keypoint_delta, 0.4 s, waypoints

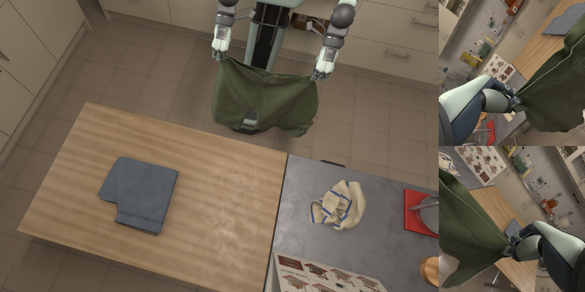R 34 750 647, 0 100 1, -24 1 -97, 0, tips 13 32 105, 18 43 106, 3 41 106, -11 38 102. L 352 748 568, 0 100 0, 23 0 97, 0, tips 17 -38 104, 19 -46 107, 4 -32 101, -10 -38 102. Base. Camera 1142, 3 93 38, 100 -3 0

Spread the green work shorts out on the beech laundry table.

R500501500500500500500500500t507544469i496473484m503484489r500500500 L500500499500500501500500501t503462471i495532482m501505496r500499500 B500500500
